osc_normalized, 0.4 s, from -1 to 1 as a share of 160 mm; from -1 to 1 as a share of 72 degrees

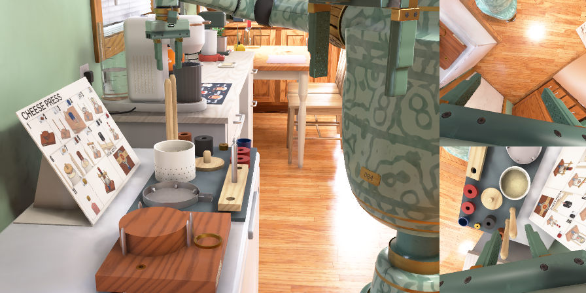R 360 -606 1139, 1 1 -100, 100 8 1, 44. L 450 324 1269, 0 0 -100, -9 100 0, 110. Base. Camera 809 796 1375, -37 -88 -31, -92 39 -1

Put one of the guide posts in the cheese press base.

[-0.008, -0.141, -0.037, 0.002, -0.001, -0.045, 0.20, 0.000, 0.000, 0.000, 0.000, 0.000, 0.000, -1.00, 0.000, 0.000, 0.000]
